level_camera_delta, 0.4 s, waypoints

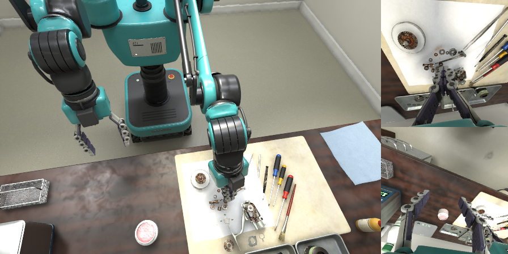R -196 492 219, 7 97 -24, 94 1 33, 76. L 136 584 111, 20 94 -26, 91 -8 40, 0. Camera 1436, 4 87 49, 100 -4 0

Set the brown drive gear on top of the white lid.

R500500500 L522500508500503503515
